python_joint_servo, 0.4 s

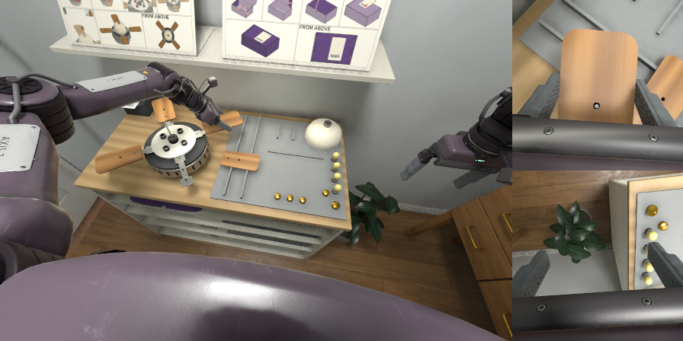R joints 146 61 -145 110 -79 21 129, 434 -358 1092, 0 0 -100, 0 100 0, 110. L joints 87 43 -110 63 -36 26 -114, 677 236 951, 33 -49 -81, -83 -56 0, 78. Torso joints 799. Base. Head 10 57. Camera 126 12 1497, 53 10 -84, 18 -98 0
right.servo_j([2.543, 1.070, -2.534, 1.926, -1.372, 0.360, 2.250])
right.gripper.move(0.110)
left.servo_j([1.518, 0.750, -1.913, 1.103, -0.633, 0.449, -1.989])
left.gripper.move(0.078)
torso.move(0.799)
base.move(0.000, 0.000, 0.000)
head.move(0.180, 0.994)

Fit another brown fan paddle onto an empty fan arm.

left.servo_j([1.516, 0.754, -1.913, 1.109, -0.631, 0.446, -1.988])
left.gripper.move(0.069)
